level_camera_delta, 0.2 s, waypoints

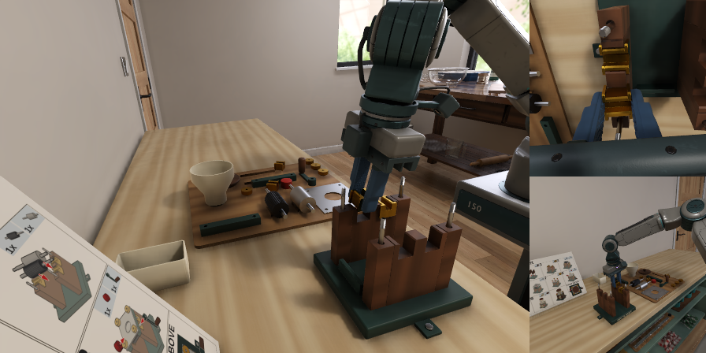R 139 209 393, -12 99 11, 27 13 -95, 26. Base. Camera 342, -2 39 92, 100 6 0

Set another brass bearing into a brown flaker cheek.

R498508501492501491489 B500500500
